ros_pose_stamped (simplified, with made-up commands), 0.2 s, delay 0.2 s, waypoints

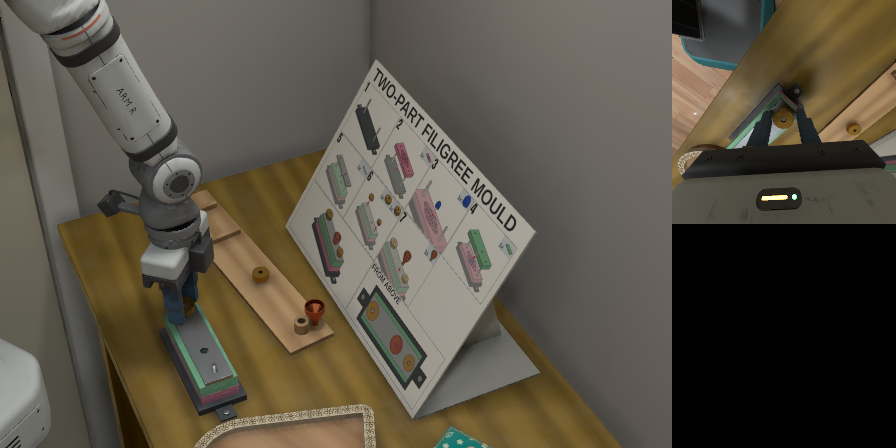R 360 -160 64, 0 -1 -100, 97 25 -1, 36. Base. Camera -438 -882 1093, 65 40 -65, 52 -86 0
pose: {position: {x: 0.3596, y: -0.1598, z: 0.0638}, orientation: {x: -0.610, y: -0.792, z: 0.004, w: 0.000}}
gripper: {position: 0.0358}
base: {forward: 0.0000, left: 0.0000, turn_left: 0.000}

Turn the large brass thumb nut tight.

pose: {position: {x: 0.3591, y: -0.1603, z: 0.0637}, orientation: {x: -0.201, y: -0.980, z: 0.002, w: -0.002}}
base: {forward: 0.0001, left: 0.0000, turn_left: 0.000}
